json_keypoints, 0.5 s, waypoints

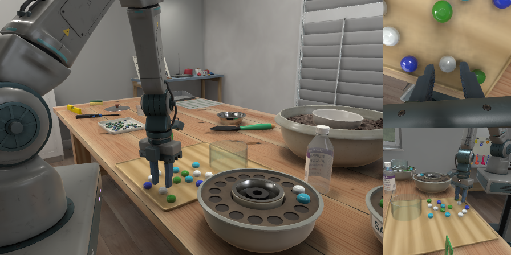R 325 281 40, 0 0 -100, 72 -69 0, 34. Camera 235 -447 398, 23 94 -27, 97 -25 -2
{"arm": {"points": [324.9, 281.1, 160.0, 305.6, 299.9, 40.0, 344.7, 262.4, 40.1]}}

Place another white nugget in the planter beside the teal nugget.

{"arm": {"points": [324.7, 280.1, 141.1, 305.6, 299.2, 21.1, 344.6, 261.7, 21.1]}}
